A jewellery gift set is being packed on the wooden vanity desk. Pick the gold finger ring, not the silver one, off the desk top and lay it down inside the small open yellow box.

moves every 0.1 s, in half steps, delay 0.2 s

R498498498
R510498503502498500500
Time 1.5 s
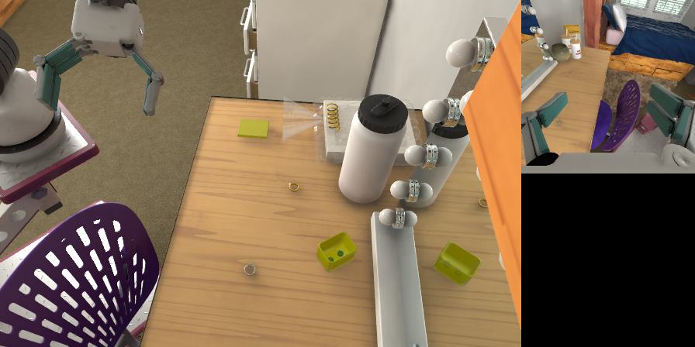C552 R440588346493543410401487501120e376507398

R527498509506498499500
R552504518514494498500
R577512525520490498487
R592520530522486497500
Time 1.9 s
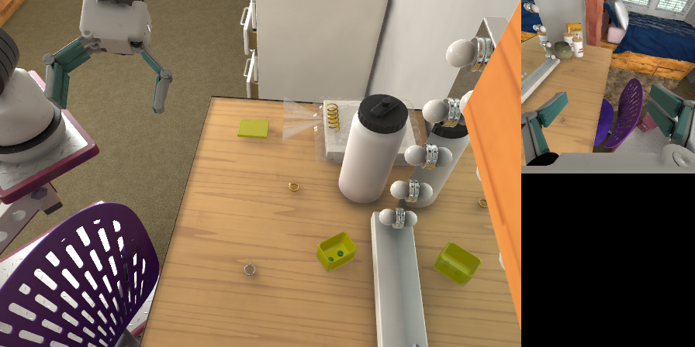C552 R445588347495546411401487499120e377507399

R596530531522484497483
R594538531522482495500
R590548532522478495483
R586556530520474498500
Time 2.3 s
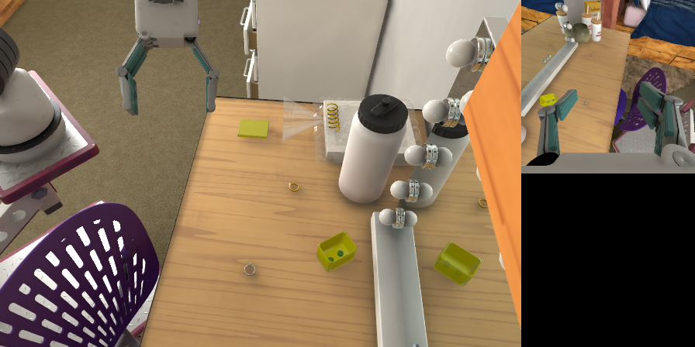C552 R465594354504560420401490487094e388509399

R584564529520472498483
R577568525520472500500
R571574524520472502483
R565580523523474503500
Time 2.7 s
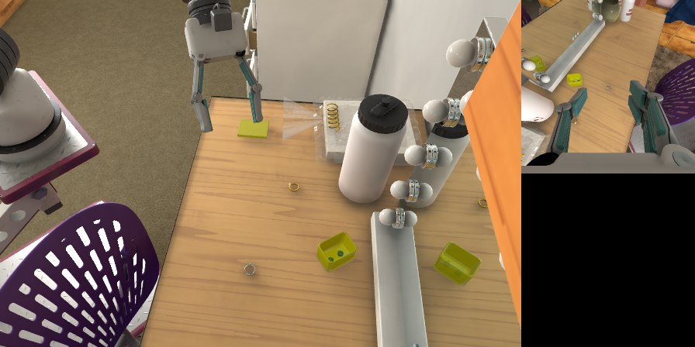C552 R485607360519571432405495468066e400513400

R561586523527480507484
R555588520529484511500
R546588517532488512493e567544450
R538588516534490516500
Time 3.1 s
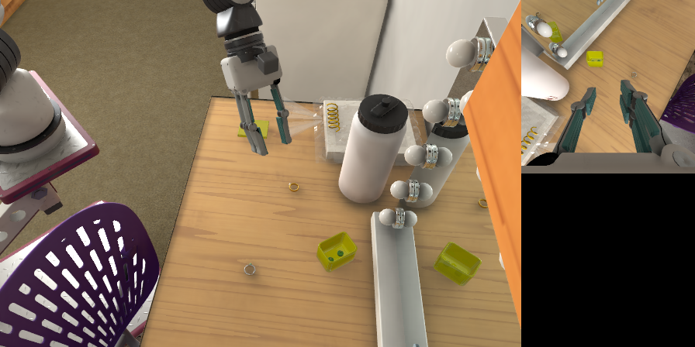C552 R499626365525582449412498453039e414519397

R532584512534490518500
R525578511532492518500
R521574510532494518500
R515570508532496518500
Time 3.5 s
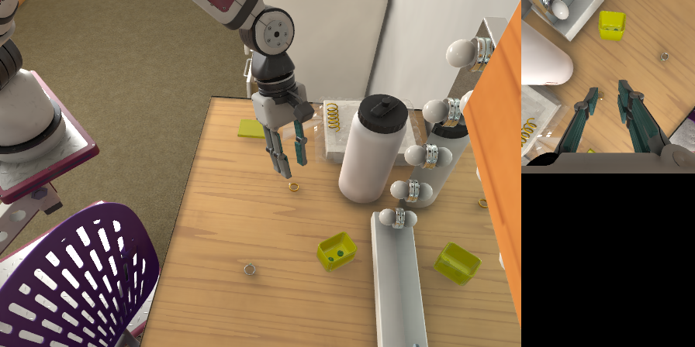C552 R508645369517595472416499446033e429530385

R511564505530498519500
R506546503522498516500
R502528504515500508500
R500512502508500503500
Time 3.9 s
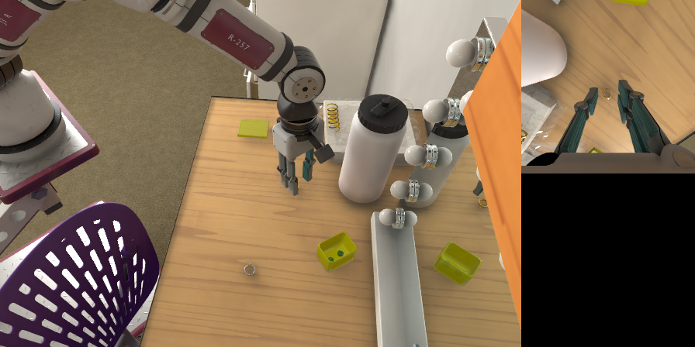C552 R512661370503600495417499444033e439545370

hold
R498498500
hold
hold
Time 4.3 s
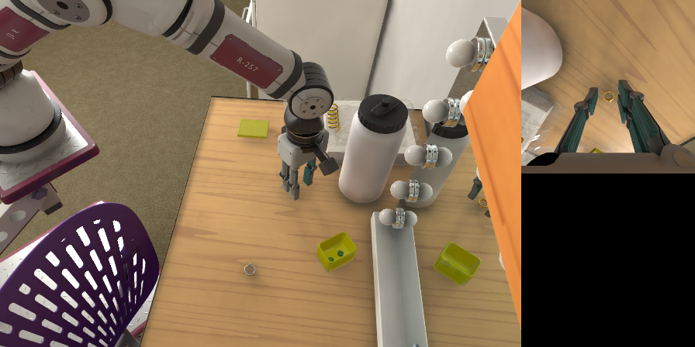C552 R513664371500600500418500443033e442551366

R498496498
hold
hold
R496494498
R496492498
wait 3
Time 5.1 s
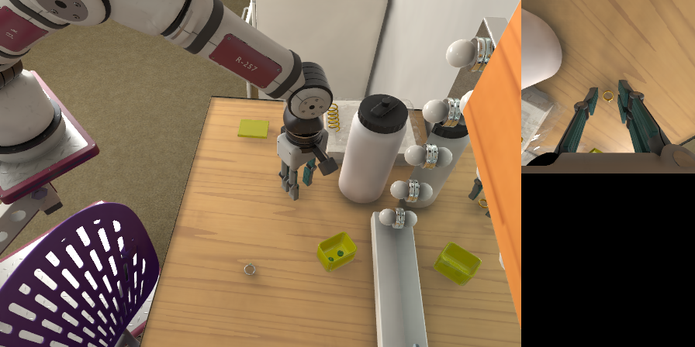C552 R513663370500600500418500443033e441551365

R495504507500500500496
R489510513
R489512513
R493508509
R495506507
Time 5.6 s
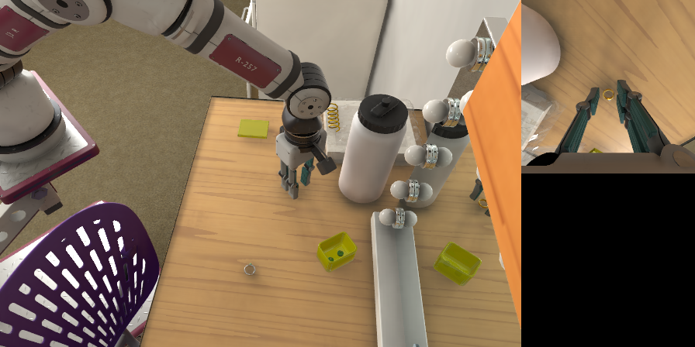C552 R512665372500600500418500443029e442551366

R496504502
R496502500
R498500500
hold
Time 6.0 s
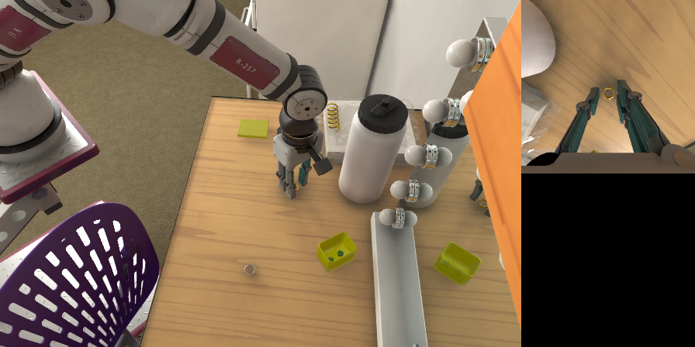C552 R511667373500600500418500443029e442551367

hold
R498496500500502500484
hold
R498496500500500500500
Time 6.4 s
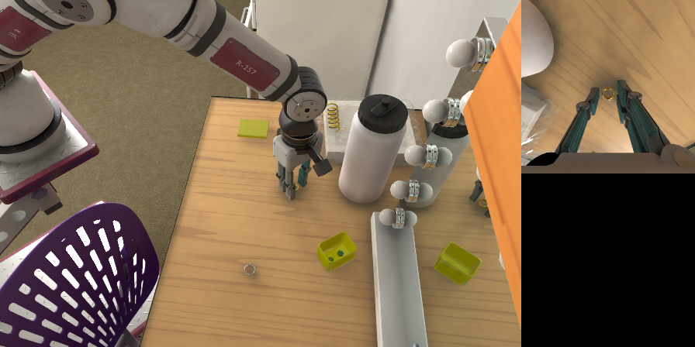C552 R511668373500600500418500443028e443552367

hold
hold
R498496500500500500497
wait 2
R500482498498500498500
R501466494494500497500
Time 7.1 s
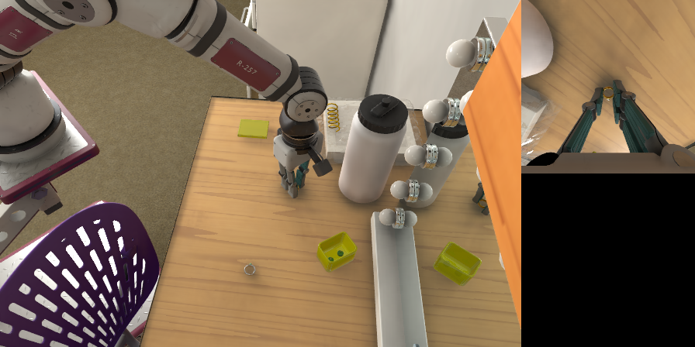C552 R511668373500600500417500444016e443552367

R504444483483500492500
R509430471473502489500
R517428456466502488500
R525438439466502486500
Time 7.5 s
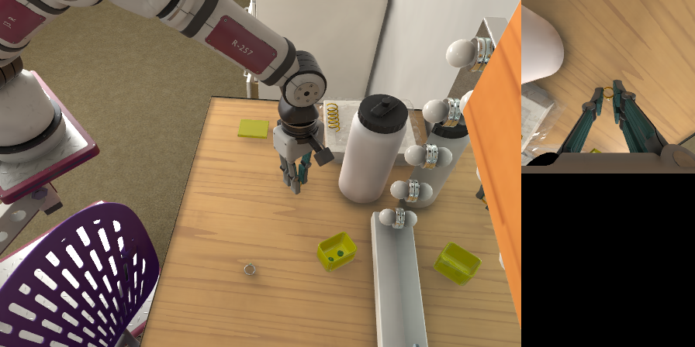C552 R512659371504599491417498444016e440547370

R532452426466502484500
R533468420466502486500
R535488417470502487500
R535504419477502489500
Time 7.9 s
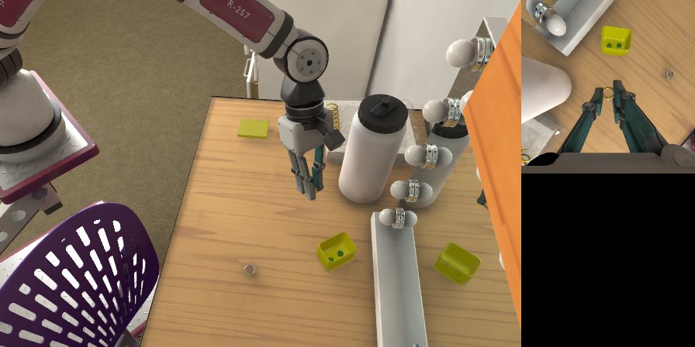C552 R518648356513593467416493447016e438540379

R525514439485502494500
R514516462
R504510481
R499502494
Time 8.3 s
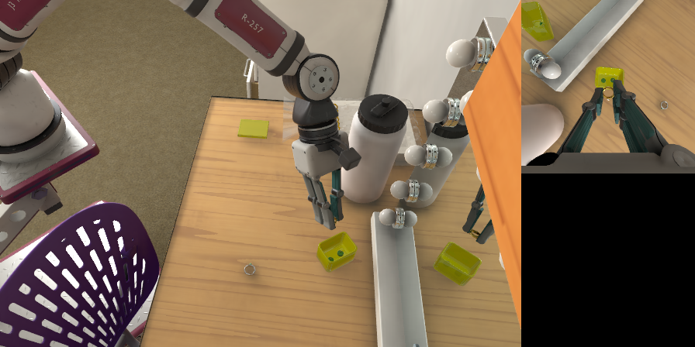C552 R524649342518587453415490449016e442545381

hold
hold
hold
R501498492
R506500481
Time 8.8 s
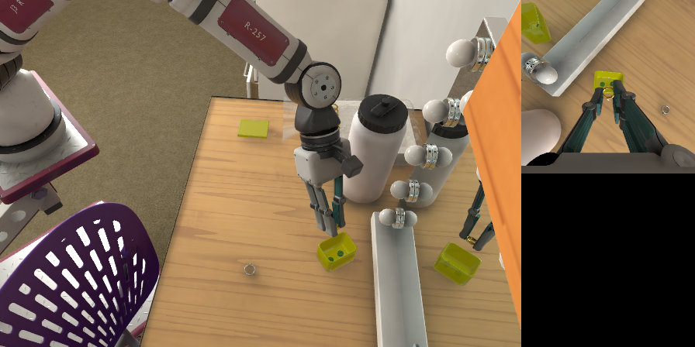C552 R525651340518586453415490449016e443547380

R509506475
R511512473500498500500
R507520477
R504520481
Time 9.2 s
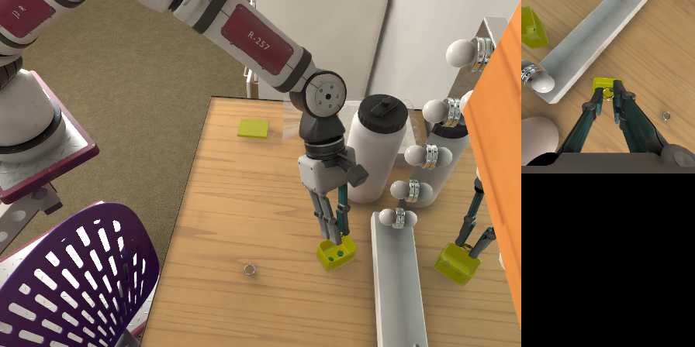C552 R527652336518587453415490449016e444549378

R501520490
R500514496
R500510500
R498504500
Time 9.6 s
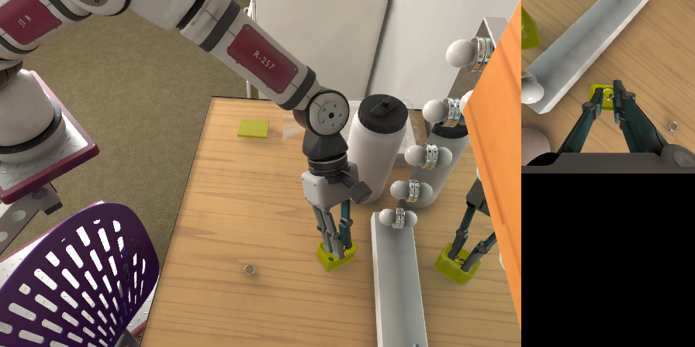C552 R528658332518587453415490449016e447553375

hold
hold
hold
R498498500502500500510
R498496500502500500505
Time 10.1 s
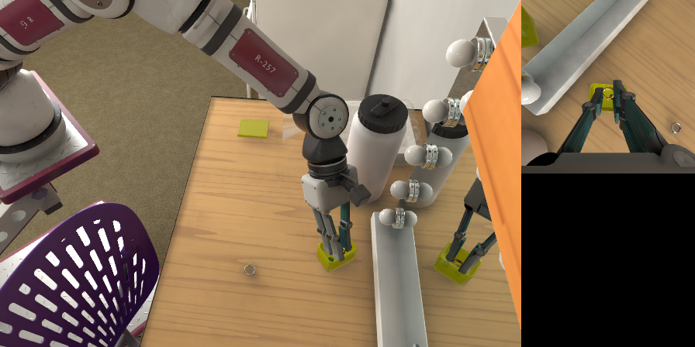C552 R528659332518586453415490448016e447554375

R498496500500500500500
hold
hold
hold
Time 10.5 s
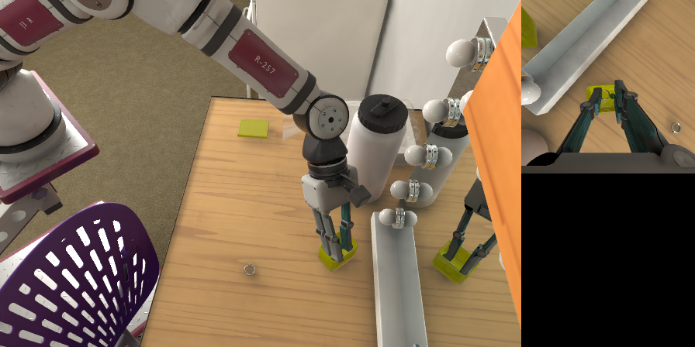C552 R528659332518587454415490448021e447554375

R498492500
R498484500
R496468500
R496454502
R495438507500500500513e477470495
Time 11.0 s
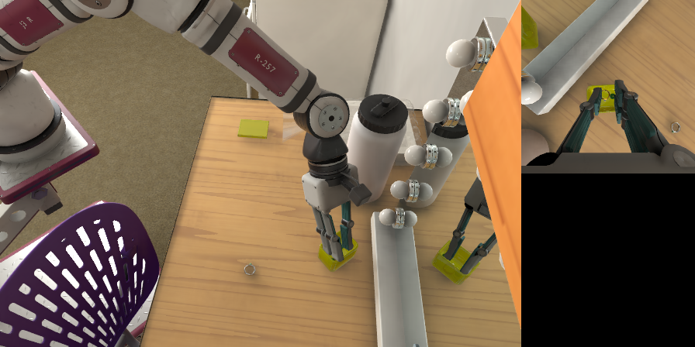C552 R528658333518587454415490448021e447554375

R493428511
R491426513500500500535
R490434517
R490448517500500500517
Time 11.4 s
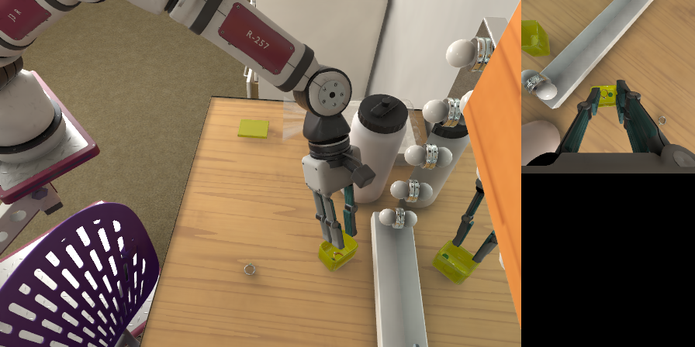C552 R528646334518587454415490448034e442547375

R493466513
R497480506
hold
R498496500
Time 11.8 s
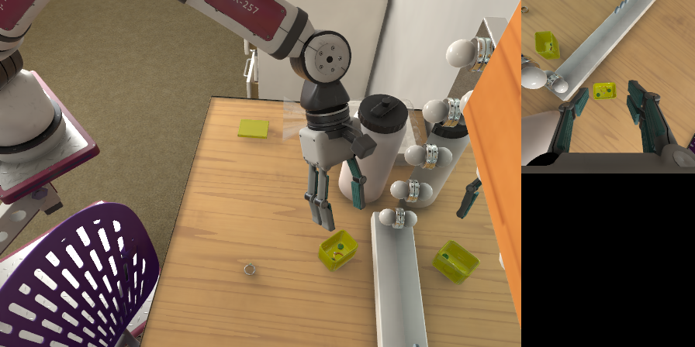C552 R526635337518587454415490448064e438541377

hold
hold
hold
hold
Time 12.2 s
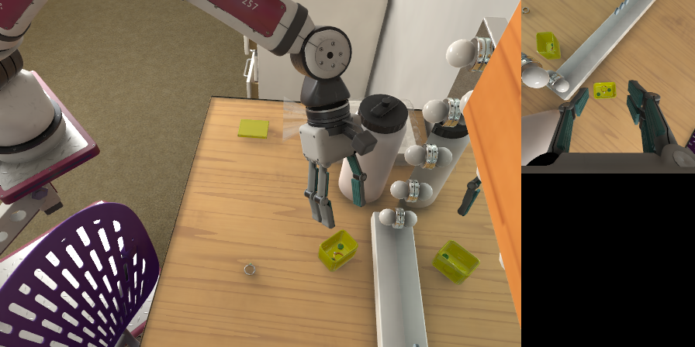C552 R526635338518587454415490448064e438541377

hold
hold
hold
hold
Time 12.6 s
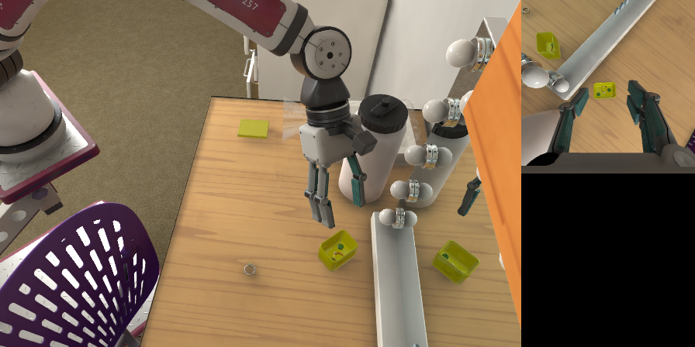C552 R526635338518587454415490448064e438541377

done
